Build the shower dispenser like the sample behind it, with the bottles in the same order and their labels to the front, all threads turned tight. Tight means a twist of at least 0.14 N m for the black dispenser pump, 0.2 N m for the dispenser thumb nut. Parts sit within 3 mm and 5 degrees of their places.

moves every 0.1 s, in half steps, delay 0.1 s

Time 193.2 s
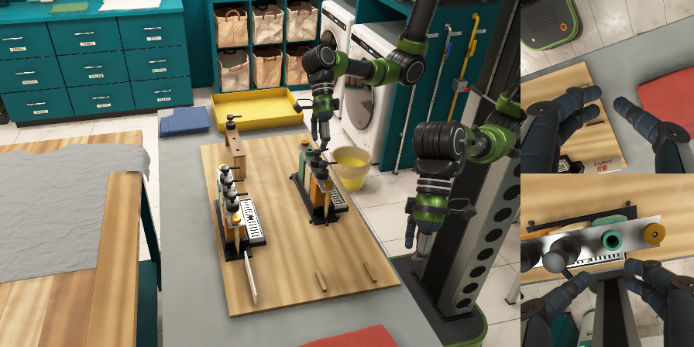C536 R543663517503600501488499599035t500475645i512527647m488527647e614627571 L578659403500600504479504402013t500515646i512485647m488485646e647628467

R515500480t500496501
Rt500494502
Rt500491502
R507500495t500490502
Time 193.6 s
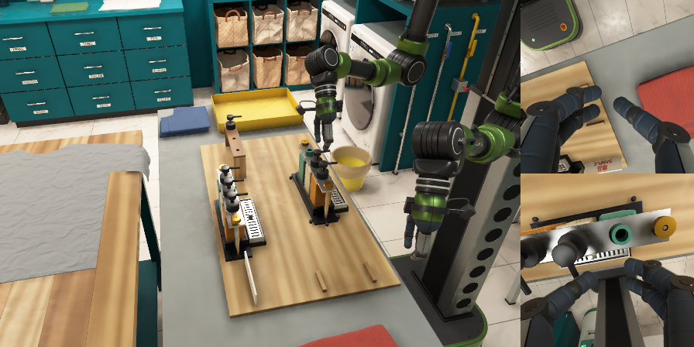C536 R544663514503600501488499599031t500479644i512527647m488527647e615628571 L577659403500600504479504402013t500515646i512485647m488485646e647628468

Rt500488502
Rt500487502
Rt500487502
Rt500487502
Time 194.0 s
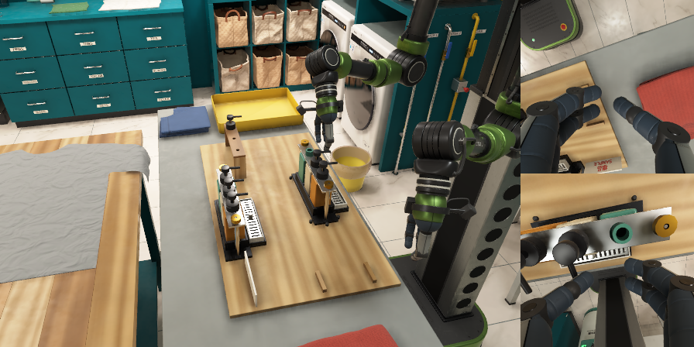C536 R545663514503600501488499599034t500476644i512527647m488527647e615628571 L577659403500600504479504402013t500515646i512485647m488485646e647628468

Rt500487502
R504492502t500486503
R502476514t500489503i500499500m500499500
R484464530498500504500t500499500i500498499m500497499
R456458547495502509500t500508498i500495499m500494499
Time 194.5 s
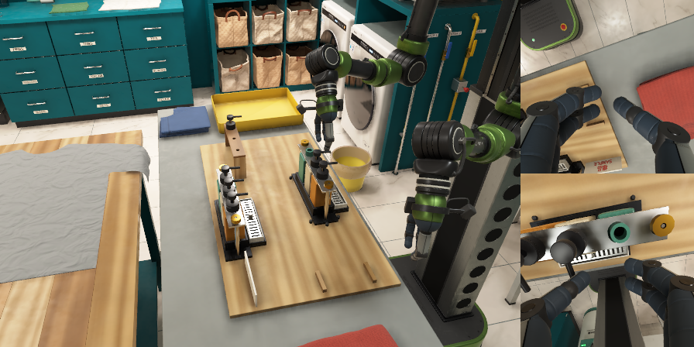C536 R545662515503600501488499599039t500471646i512527647m488527647e615628571 L577659403500600504479504402013t500515646i512485647m488485646e647629467

R428464566490504519500t500517495i500491498m500491498
R408478579487506527500t500519494i500488497m500488497
R397488588486508533500t500496501i500503501m500504501
R392494592487508537500
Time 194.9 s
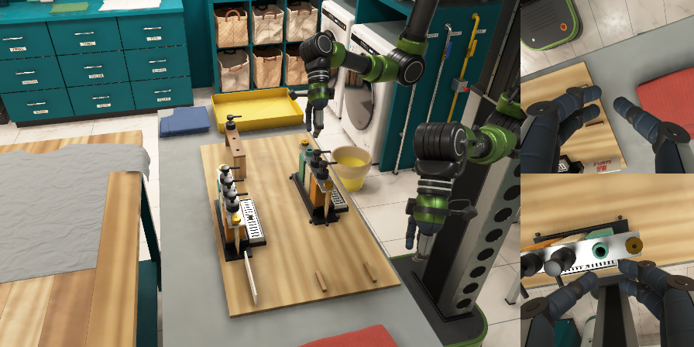C536 R535656523495600497490503599017t500484642i512518645m488518645e613627572 L578660402500600505479505402013t500515646i512485647m488485646e647628467

R390496591490508535500m500508502
R390498589494508532500
R391498587499508522500
R389498587503508512500
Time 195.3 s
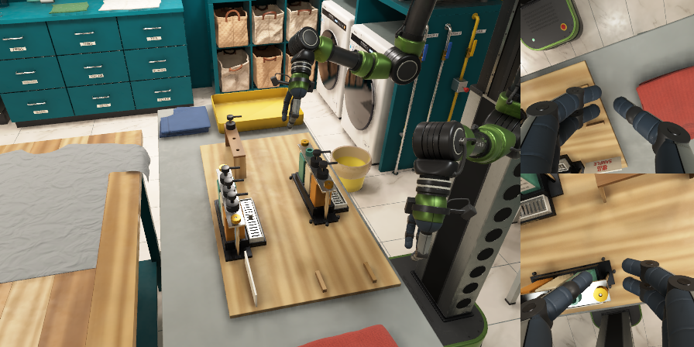C536 R515655539475596491494508599033t500475645i512525646m488524647e609627575 L578659403500600504479504402013t500515646i512485647m488485646e647628467

R386496589506508499500
R384496589508508487500
R384494589509508477500
R384494589510508471500
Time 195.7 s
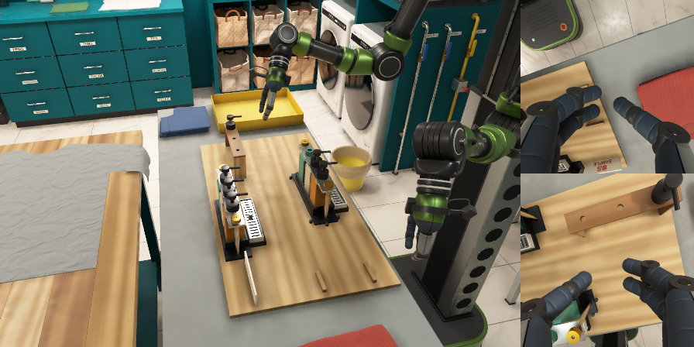C536 R499655552474596494497506600033t500474645i512525646m488525647e596624576 L578659403500600504479504402013t500515646i512485647m488485646e647628467

R387494587508508469500
R391494583506508468500
R407492571503506474500
R429492558502506480500
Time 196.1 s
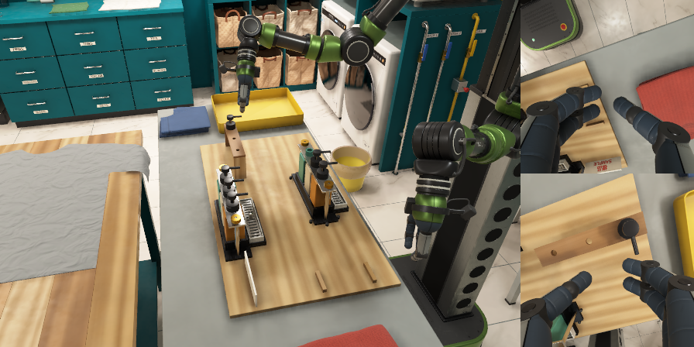C536 R480655566491600499502502600033t500474645i512525646m488525647e572611580 L577659403500600504479504402013t500515646i512485647m488485646e647629468

R455494539
hold
hold
hold
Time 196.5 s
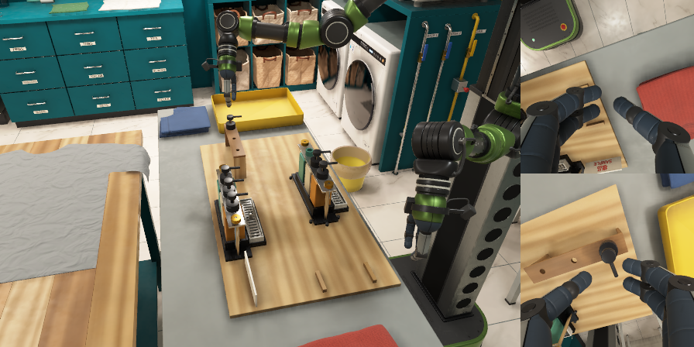C536 R471655573500600499505501600033t500474645i512525646m488525647e558599584 L577659403500600504479504402013t500515646i512485647m488485646e647629468

hold
hold
hold
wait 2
R502498498
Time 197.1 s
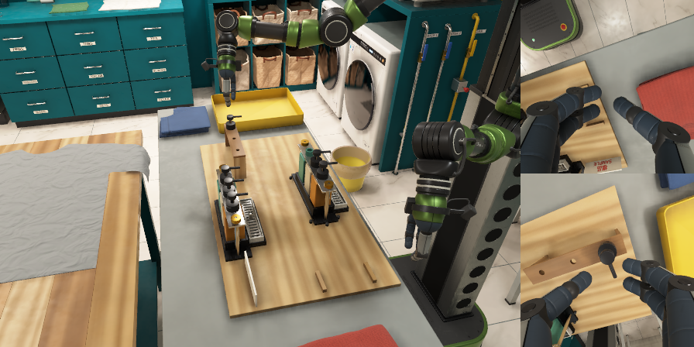C536 R470655574500600500505500600033t500474645i512525646m488525647e558599584 L577659403500600504479504402013t500515646i512485647m488485646e647629468

hold
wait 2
R502524500
R502548500
R504568500
